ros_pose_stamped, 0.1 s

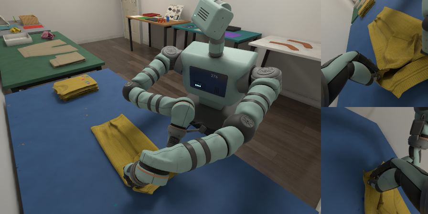R 538 77 59, 0 -1 -100, 99 15 0, 0, tips 15 36 102, 17 49 105, 3 49 105. L 665 24 58, 1 3 -100, 2 100 3, 0, tips 11 -36 102, 17 -45 105, 3 -45 104. Base. Camera 870 278 582, -65 -50 -57, -61 80 0
right_pose: {position: {x: 0.5378, y: 0.0771, z: 0.0589}, orientation: {x: 0.651, y: 0.759, z: -0.004, w: 0.002}}
right_gripper: {position: 0.0000}
right_thumb: {thumb_x: 0.0147, thumb_y: 0.0365, thumb_z: 0.1022}
right_index: {index_x: 0.0175, index_y: 0.0494, index_z: 0.1047}
right_middle: {middle_x: 0.0032, middle_y: 0.0488, middle_z: 0.1047}
left_pose: {position: {x: 0.6649, y: 0.0235, z: 0.0584}, orientation: {x: 0.009, y: 1.000, z: 0.015, w: 0.003}}
left_gripper: {position: 0.0000}
left_thumb: {thumb_x: 0.0110, thumb_y: -0.0363, thumb_z: 0.1023}
left_index: {index_x: 0.0171, index_y: -0.0450, index_z: 0.1045}
left_middle: {middle_x: 0.0035, middle_y: -0.0446, middle_z: 0.1039}
base: {forward: 0.0000, left: 0.0000, turn_left: 0.000}

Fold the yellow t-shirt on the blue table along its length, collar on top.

right_pose: {position: {x: 0.5350, y: 0.0686, z: 0.0752}, orientation: {x: 0.651, y: 0.759, z: 0.016, w: -0.012}}
right_thumb: {thumb_x: 0.0167, thumb_y: 0.0595, thumb_z: 0.0902}
right_index: {index_x: 0.0164, index_y: 0.0311, index_z: 0.0965}
right_middle: {middle_x: 0.0040, middle_y: 0.0386, middle_z: 0.1005}
left_pose: {position: {x: 0.6623, y: 0.0156, z: 0.0736}, orientation: {x: 0.010, y: 1.000, z: 0.020, w: 0.003}}
left_thumb: {thumb_x: 0.0159, thumb_y: -0.0603, thumb_z: 0.0892}
left_index: {index_x: 0.0165, index_y: -0.0270, index_z: 0.0954}
left_middle: {middle_x: 0.0039, middle_y: -0.0383, middle_z: 0.1003}
base: {forward: 0.0000, left: 0.0001, turn_left: 0.001}
